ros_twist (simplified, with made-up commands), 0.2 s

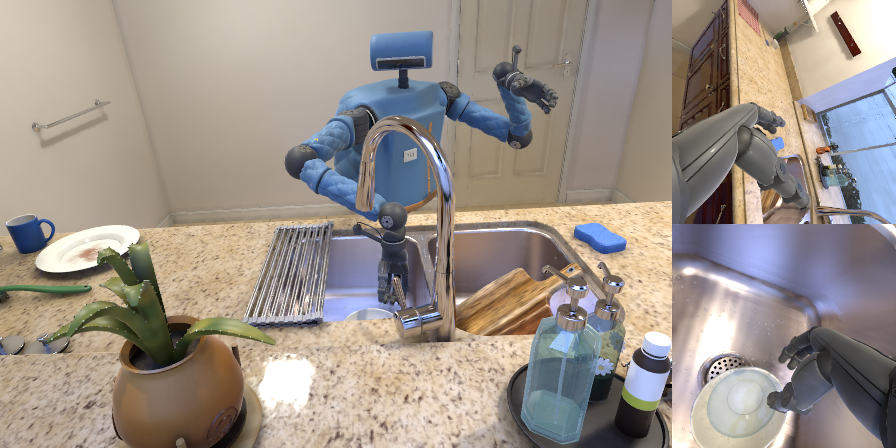R 472 -546 99, 27 -58 -77, -29 71 -64, 47, tips 17 15 124, 26 78 125, 6 79 125, -15 78 121. L 508 86 511, 41 -91 -3, -84 -39 38, 96, tips 17 13 122, 29 -106 124, 6 -107 125, -18 -107 121. Camera 1123 -1235 792, -69 58 -44, 67 74 -8

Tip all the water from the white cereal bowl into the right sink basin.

right_twist: {linear: {x: 0.001, y: 0.002, z: -0.016}, angular: {x: 0.10, y: -0.04, z: -0.18}}
right_gripper: {position: 0.047}
right_thumb: {thumb_x: 0.000, thumb_y: 0.000, thumb_z: 0.000}
right_index: {index_x: 0.000, index_y: 0.000, index_z: 0.000}
right_middle: {middle_x: 0.000, middle_y: 0.000, middle_z: 0.000}
right_ring: {ring_x: 0.000, ring_y: 0.000, ring_z: 0.000}
left_twist: {linear: {x: 0.000, y: 0.000, z: 0.000}, angular: {x: 0.00, y: 0.00, z: 0.00}}
left_gripper: {position: 0.096}
left_thumb: {thumb_x: 0.000, thumb_y: 0.000, thumb_z: 0.000}
left_index: {index_x: 0.000, index_y: 0.000, index_z: 0.000}
left_middle: {middle_x: 0.000, middle_y: 0.000, middle_z: 0.000}
left_ring: {ring_x: 0.000, ring_y: 0.000, ring_z: 0.000}
